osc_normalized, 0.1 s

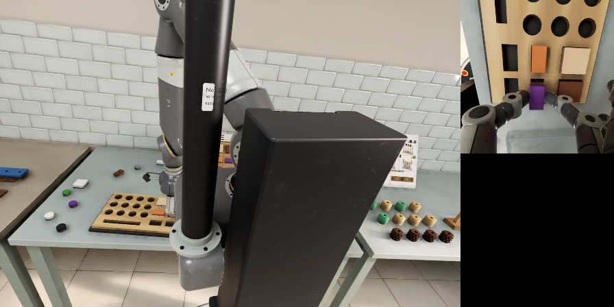R 347 179 60, 5 -1 -100, 97 -25 5, 20, tips 0 -23 176, 30 111 167, 0 20 178, -30 111 167. Base. Camera -347 206 689, 84 -27 -48, -24 -96 11

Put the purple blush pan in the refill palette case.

[0.004, -0.001, -0.019, 0.000, 0.000, 0.000, 0.92, 0.000, 0.000, 0.000, 0.000, 0.000, 0.000, 0.000, 0.000, 0.000, 0.000, 0.000, 0.000, 0.000, 0.000, 0.000]
